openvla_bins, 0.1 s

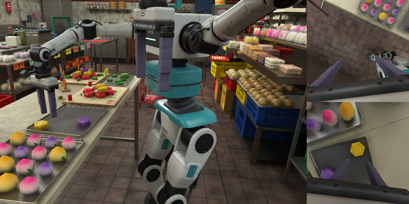R -467 48 1052, -2 94 34, -83 -21 52, 62. L -6 -58 591, -3 94 33, -42 -31 85, 128. Base. Camera 467, 2 -94 -34

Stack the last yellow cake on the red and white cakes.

124 132 119 129 133 130 124 128 128 128 128 128 128 255 128 128 128
